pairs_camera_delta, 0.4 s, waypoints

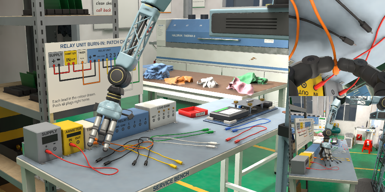R -179 189 1545, -29 96 -3, 5 -2 -100, 4, tips 0 -17 159, 30 102 174, 0 11 161, -30 107 171. Base. Camera 571, -1 -98 -21

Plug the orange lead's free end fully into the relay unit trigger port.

position x=+70 y=-39 z=+65 rotation rx=-3.6 ry=+26.8 rz=+4.7 grip=-4 thumb thumb_x=+0 thumb_y=+10 thumb_z=-6 index index_x=+0 index_y=+5 index_z=-4 middle middle_x=+0 middle_y=-15 middle_z=-9 ring ring_x=+0 ring_y=+0 ring_z=+0 | base forward=+0 left=+0 turn_left=+0.0
